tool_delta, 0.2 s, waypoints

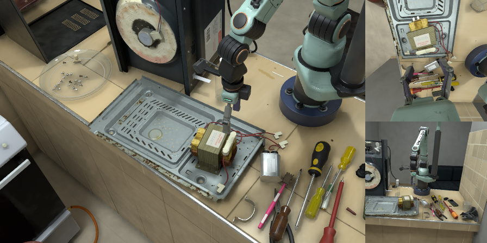R 58 690 576, 0 100 1, 39 -1 92, 60. Camera 873, -6 77 64, 100 8 0

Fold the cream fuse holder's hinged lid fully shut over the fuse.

done
